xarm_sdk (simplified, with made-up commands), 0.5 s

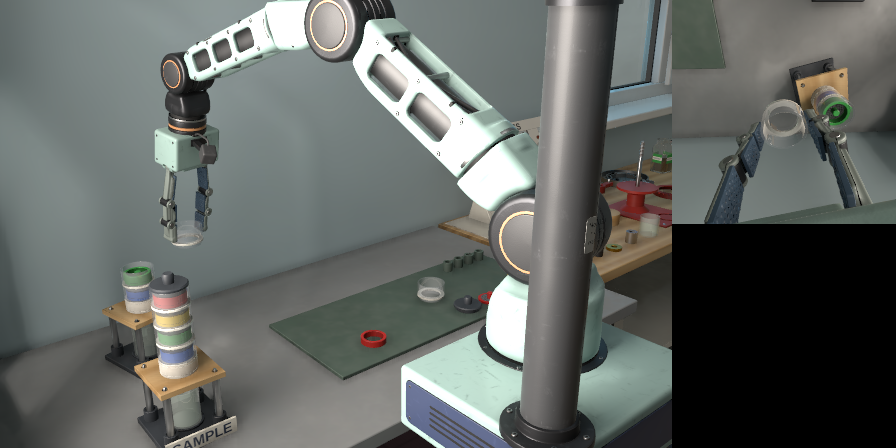R 692 155 1028, 18 4 -98, -25 97 0, 57. Base. Camera -412 620 1436, 76 -55 -34, -60 -80 -3
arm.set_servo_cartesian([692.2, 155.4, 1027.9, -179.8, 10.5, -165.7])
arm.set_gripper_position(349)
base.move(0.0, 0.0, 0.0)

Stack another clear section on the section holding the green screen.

arm.set_servo_cartesian([710.9, 247.1, 1016.5, -180.0, 10.7, -165.6])
arm.set_gripper_position(334)
base.move(-0.2, -0.2, 0.0)
